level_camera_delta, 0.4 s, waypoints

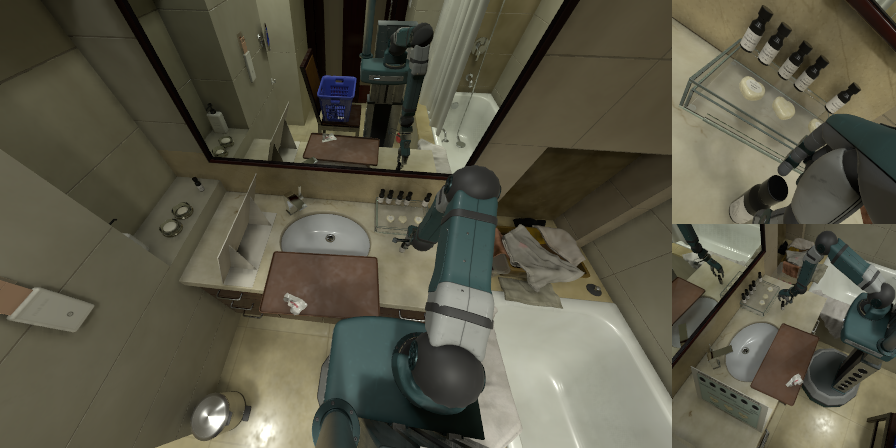R 326 894 527, -4 100 2, 35 -1 94, 26, tips 15 19 125, 15 75 126, 6 43 74. Base. Head 8 55. Camera 1756, 0 82 57, 100 0 0

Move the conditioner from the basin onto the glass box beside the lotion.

R497499501494453466499t500500500i500500500m500500500 B500500500 E500500
